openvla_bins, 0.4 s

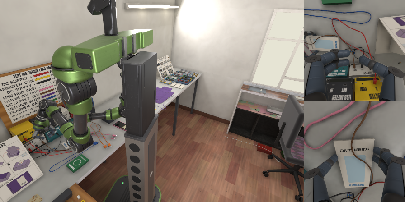R -590 295 1340, -3 87 49, 75 34 -57, 83, tips 0 -49 145, 12 51 146, -12 51 147. L -705 247 1093, -2 87 50, -68 36 -64, 19, tips 0 19 129, 12 -18 131, -12 -18 131. Base. Camera 1757, 2 -86 -50

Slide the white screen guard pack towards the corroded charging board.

121 138 111 128 122 123 138 128 128 128 128 128 128 128 128 128 128 128 128 128 128 128 39 128 128 128 128 128 128 128 128 128 128 128 128
